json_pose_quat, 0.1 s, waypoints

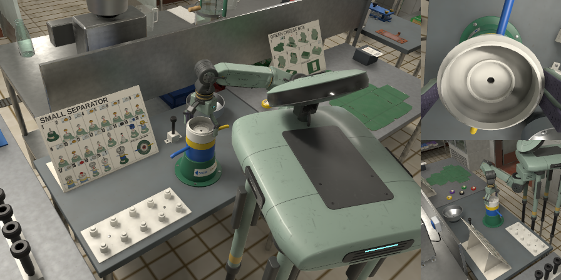R 518 175 224, 0 0 -100, 79 62 0, 114. Base. Camera -557 498 1130, 72 -24 -65, -26 -96 8
{"arm": {"position": [0.518, 0.175, 0.224], "rotation": [0.000, 0.438, 0.899, 0.001], "gripper": 0.114}, "base": [0.000, 0.000, 0.000]}

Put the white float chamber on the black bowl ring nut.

{"arm": {"position": [0.517, 0.176, 0.224], "rotation": [0.000, 0.438, 0.899, -0.001], "gripper": 0.120}}
